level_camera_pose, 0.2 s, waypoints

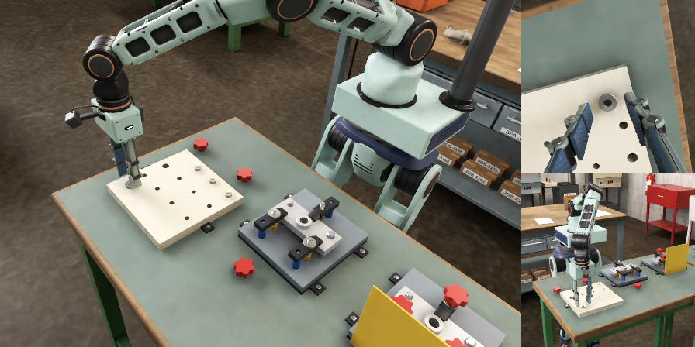R -260 624 715, 1 100 1, -67 -1 74, 46. Base. Camera 1543, 4 65 76, 100 -7 0
R435656429501600501433499574046 B500500500

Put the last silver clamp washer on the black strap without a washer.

R435659428500600501433499574046
